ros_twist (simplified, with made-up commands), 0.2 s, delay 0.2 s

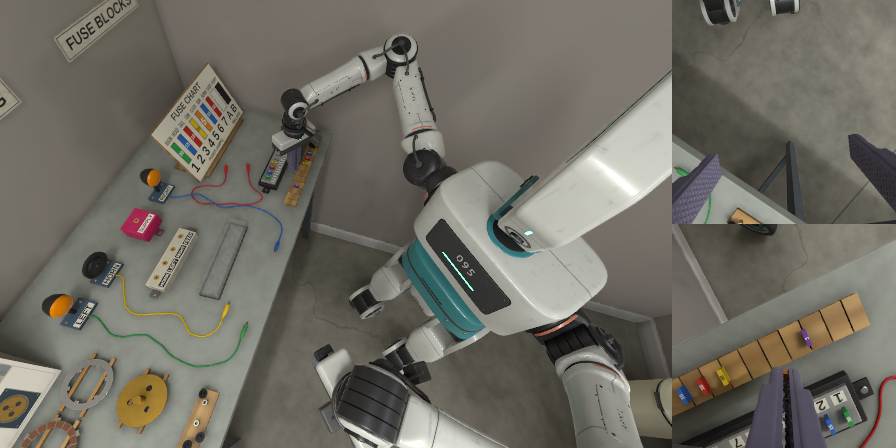R 245 -568 66, 0 0 -100, 98 19 0, 4. L 486 77 264, 0 0 -100, 0 100 0, 128. Base. Camera 557 29 881, -35 -37 -86, -85 51 13

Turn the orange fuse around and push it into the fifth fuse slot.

right_twist: {linear: {x: 0.006, y: -0.053, z: 0.003}, angular: {x: 0.01, y: 0.01, z: -1.84}}
right_gripper: {position: 0.000}
left_twist: {linear: {x: 0.000, y: 0.000, z: 0.000}, angular: {x: 0.00, y: 0.00, z: 0.00}}
left_gripper: {position: 0.128}
cmd_vel: {linear: {x: 0.000, y: 0.000}, angular: {z: 0.00}}
